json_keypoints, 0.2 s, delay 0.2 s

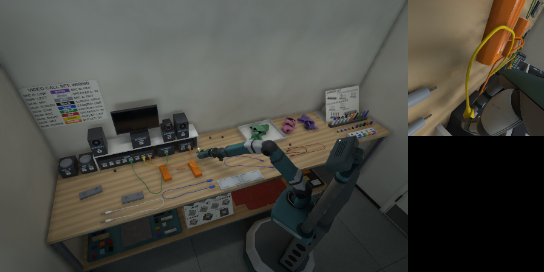R 811 102 54, 79 -47 -39, 40 88 -24, 4, tips 15 31 125, 16 57 126, 7 45 64. Base. Camera 18 1036 1282, 48 -59 -66, -76 -65 3
{"arm": {"points": [716.2, 158.1, 101.3, 806.2, 91.2, 56.8, 816.0, 112.7, 50.9], "thumb": [15.4, 31.4, 124.8], "index": [15.9, 56.6, 125.8], "middle": [6.6, 45.0, 63.9]}, "base": [0.0, 0.0, 0.000]}

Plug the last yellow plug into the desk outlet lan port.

{"arm": {"points": [722.6, 165.5, 131.0, 812.6, 101.5, 83.1, 820.8, 119.3, 78.9], "thumb": [16.3, 40.9, 121.9], "index": [18.0, 47.9, 123.0], "middle": [6.5, 44.9, 63.7]}}
